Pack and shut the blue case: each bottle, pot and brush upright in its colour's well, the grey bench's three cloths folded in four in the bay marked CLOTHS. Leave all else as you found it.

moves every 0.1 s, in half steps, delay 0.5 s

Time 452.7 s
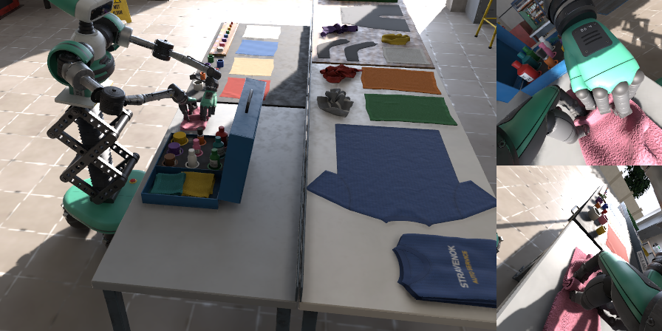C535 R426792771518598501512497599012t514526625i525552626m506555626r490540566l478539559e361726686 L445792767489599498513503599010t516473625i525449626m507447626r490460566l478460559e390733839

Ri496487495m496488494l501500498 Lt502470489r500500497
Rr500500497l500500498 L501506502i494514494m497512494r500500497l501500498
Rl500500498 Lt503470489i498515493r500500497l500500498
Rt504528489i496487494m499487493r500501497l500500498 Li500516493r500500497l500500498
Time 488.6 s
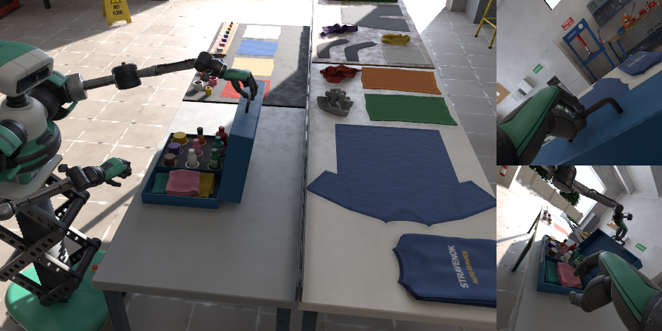C535 R391744581523588541543453577030t515524624i524569625m506569625r490540566l479539559e306713488 L503704655547588494412547511000t516460623i524449624m507451624r490460558l479460552e380697683

L481488502499500494500
L473486504498500492500
L467486505498500487500
L462486505498500486500
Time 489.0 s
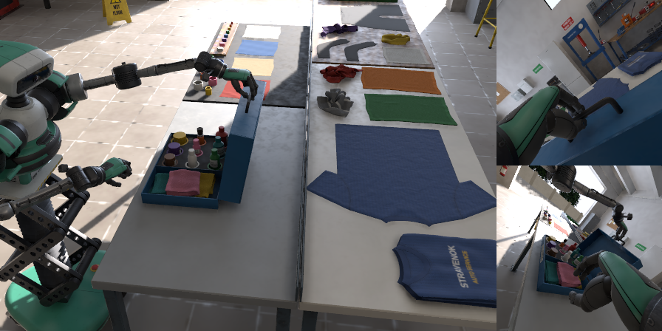C535 R391744581523588541543453577030t515524624i524569625m506569625r490540566l479539559e306713488 L502704655547588494413547511000t516460623i524449624m507451624r490459557l478459551e380697683

L461486505498500487500
L462486505498500487500
L475490503
hold
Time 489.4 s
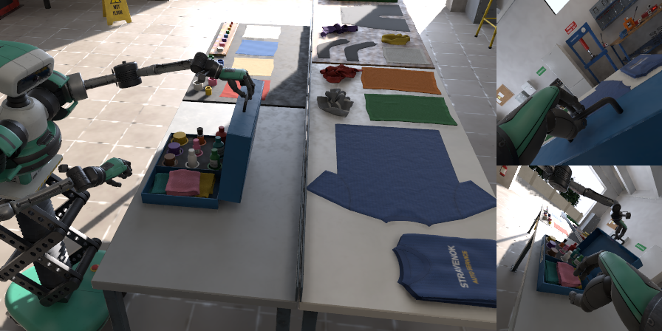C535 R391745581523588541543453577030t515524624i524569625m506569625r490540566l479539559e306713488 L499703656551586494415552511000t516460623i524448625m507451624r490457556l478458551e379699691

L494492501
hold
hold
L487492502500500496500e493494512
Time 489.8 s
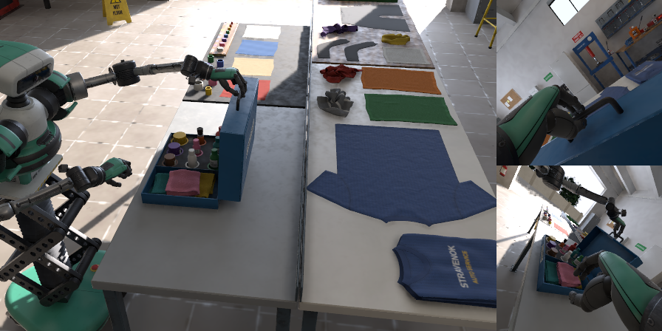C535 R391745581523588541543453577030t515524624i524569625m506569625r490540566l479539559e306713488 L493702657559580493421560510000t516460623i524448625m507451624r490457556l478458551e374703703

R496498500 L478490504498500492500
L465490506499500489500
L457490507498500486500
L448490507498500481500
L440492509497500479500
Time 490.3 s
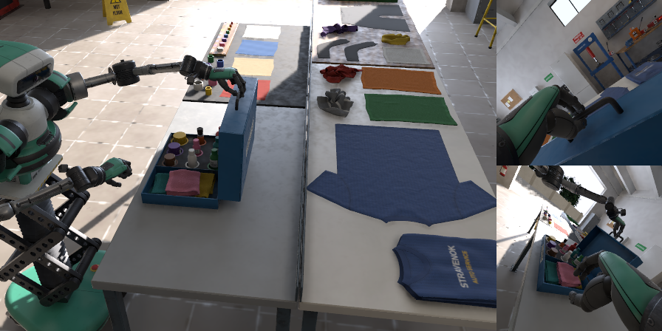C535 R391745581523588541543453577030t515524624i524569625m506569625r490540566l479539559e306713488 L492702657560580493421560510000t516460623i524448625m507451624r490457556l478458551e374703704

L436494510499500479500
L436498510499500479500
L438500509498500481500
L438502509498500481500
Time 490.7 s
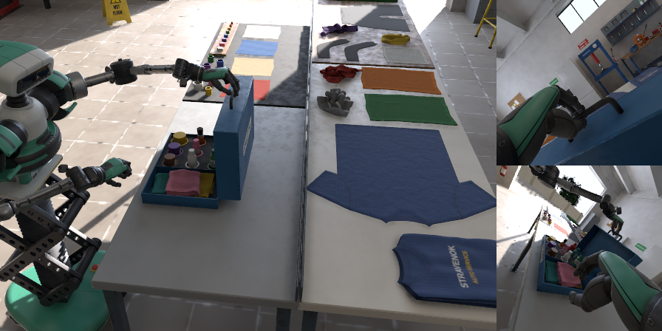C535 R391745581523588541543453577030t515524624i524569625m506569625r490540566l479539559e306713488 L486701657567574492427568509000t516460623i524448625m507451624r490457556l478458551e370705711

L438504509498500481500
L438508509498500481500
L438510509498500481500
L440512509499500483500e453502531
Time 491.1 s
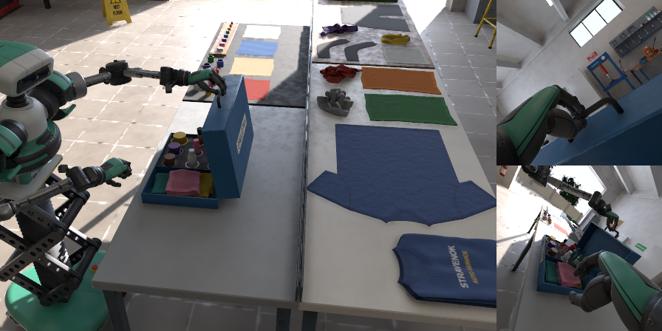C535 R391745581523588541543453577030t515524624i524569625m506569625r490540566l479539559e306713488 L473701659578562491438578508000t516460623i524448625m507451624r490457556l478458551e361711722

L441514510499500483500
L443518510499500483500
L442520508499500483500
L443522510499500485500
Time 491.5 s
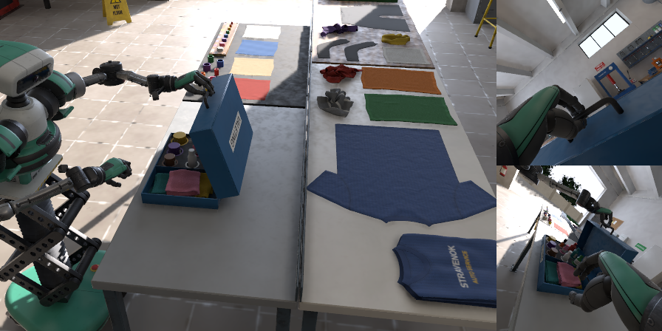C535 R391745581523588541543453577030t515524624i524569625m506569625r490540566l479539559e306713488 L461702660586550489450586506000t516460623i524448625m507451624r490457556l478458551e352715729

L444524509499500485500
L446528508499500483500
L446530508499500483500
L446532508499500483500
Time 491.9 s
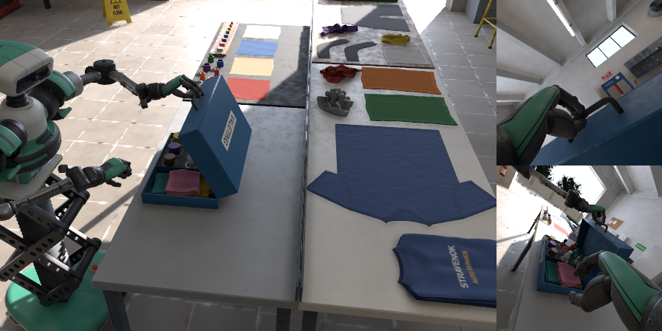C535 R391745581523588541543453577030t515524624i524569625m506569625r490540566l479539559e306713488 L450706662591539488462592505000t516460623i524448625m507451624r490457556l478458551e343716735

L450534506497500484500
L452536507498500486500
L452538507499500485500
L454538506499500485500
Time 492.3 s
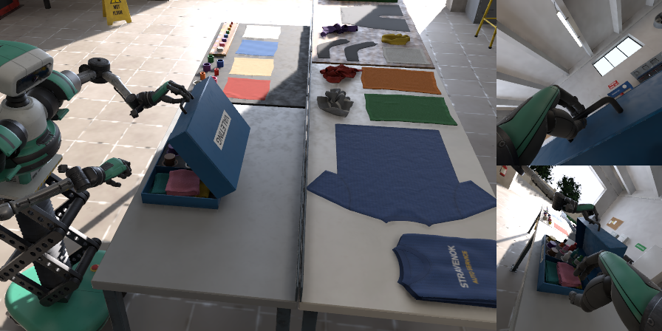C535 R391745581523588541543453577030t515524624i524569625m506569625r490540566l479539559e306713488 L439711663596527488473596504000t516460623i524448625m507451624r490457556l478458551e336716738

L456540505498500487500
L456542505499500489500
L458542504500500491500
L461542505499500494500
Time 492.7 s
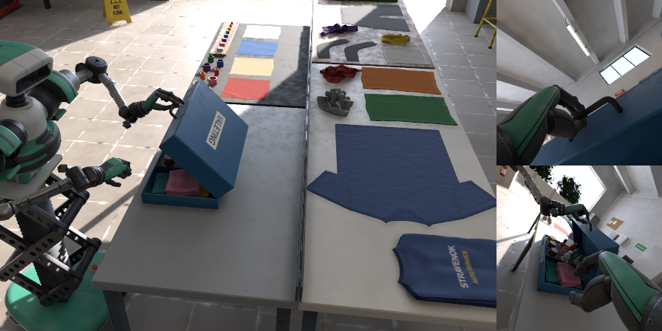C535 R391744581523588541543453577030t515524624i524569625m506569625r490540566l479539559e306713488 L428718665598515488485599502000t516459623i524448625m507451624r490457556l478458551e331716740

L462544505
L462546505t499487495i497508497m499506497
L464546504
L466546503
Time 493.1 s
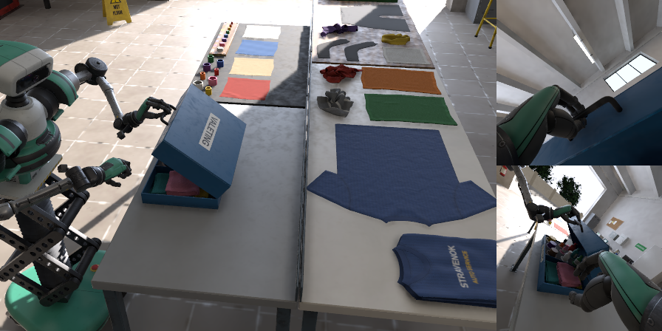C535 R391744581523588541543453577030t515524624i524569625m506569625r490540566l479539559e306713488 L419727666599506488494600501000t516459623i524448625m507451624r490457556l478458551e329718740

L469548504
L469550504
L470550503
L473550504501500502500
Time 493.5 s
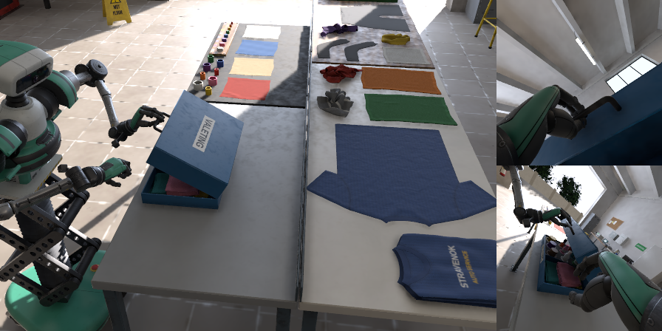C535 R391744581523588541543453577030t515524624i524569625m506569625r490540566l479539559e306713488 L411737667599504488496600500000t516459623i523449625m507452624r490457556l478458551e328720740

L477548502e508516494
L479546501502500504500
L483540501
L486536502500500504500
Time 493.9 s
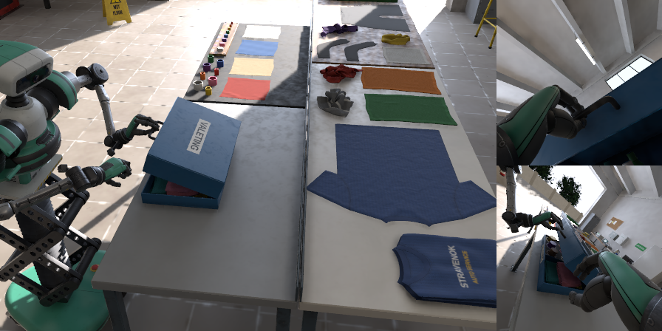C535 R391744581523588541543453577030t515524624i524569625m506569625r490540566l479539559e306713488 L405747668599504488496600500000t516459623i523449625m507452624r490457556l478458551e328724739

L487530502
L487526502502500504500i499507498
L489520501t499487495
L492514502499500503500t499486495
